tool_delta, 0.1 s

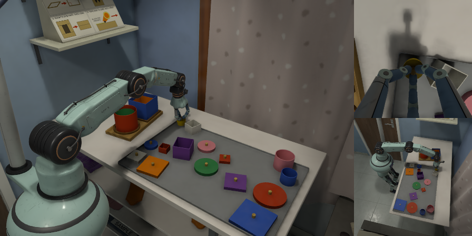R 10 801 1376, 9 98 17, 55 9 -83, 8, tips 0 -12 146, 11 6 146, -9 6 145. Base. Camera 862, -1 51 86, 100 2 0

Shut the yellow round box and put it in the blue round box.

R506510465499499500492t500512494i484491490m514494492 B500500500
